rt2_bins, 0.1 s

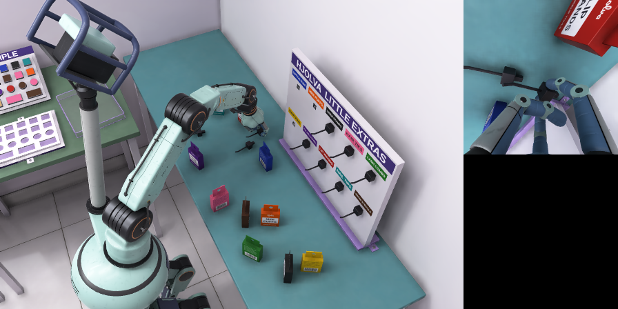R 567 277 872, 27 2 -96, 96 7 27, 29, tips 0 28 103, 18 9 147, -18 9 147. Base. Camera -35 -839 2231, 26 59 -76, 91 -42 -2

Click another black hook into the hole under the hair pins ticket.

0 131 114 143 128 127 128 229 128 128 128 128 128 128 128 128 128 128 128 128
